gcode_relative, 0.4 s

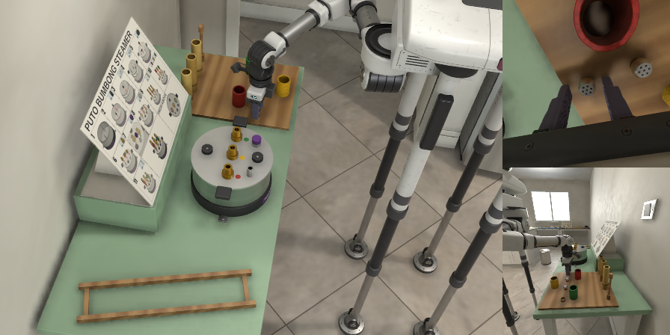R 570 -98 38, 0 1 -100, -16 -99 -1, 41. Base. Camera 437 1314 1481, 6 -63 -77, -99 -16 5

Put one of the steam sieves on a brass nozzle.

G91 G1 X0.0 Y0.0 Z0.0 A0.0 B0.0 C0.0 S3.0
